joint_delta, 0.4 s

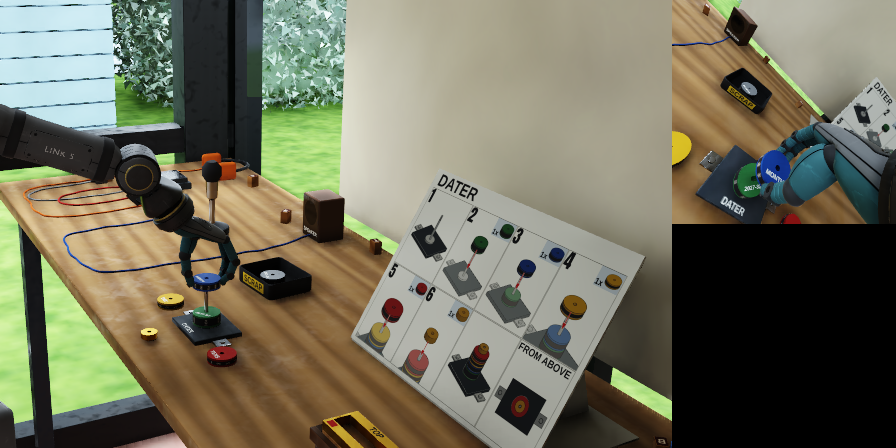R joints 61 1 35 110 3 33 -5, 468 -179 889, 0 0 -100, 92 -38 0, 36, tips 13 13 105, 20 62 106, 6 62 105. Torso joints 370. Base. Camera -360 -1284 1459, 67 67 -33, 71 -70 4

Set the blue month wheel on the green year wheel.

R495514499520485468510485t501515498i499493499m500494498 B500500500
